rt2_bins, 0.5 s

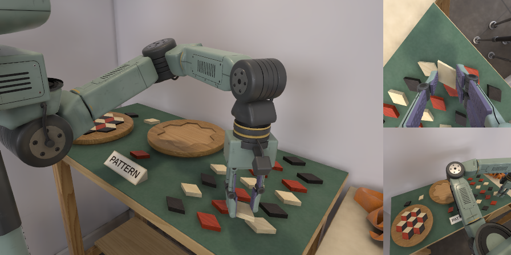R 431 -382 931, 0 -1 -100, -67 74 0, 33. Base. Camera 21 -563 1270, 73 56 -38, 62 -79 3

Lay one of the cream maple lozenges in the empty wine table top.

0 196 191 130 130 129 143 202 128 128 128
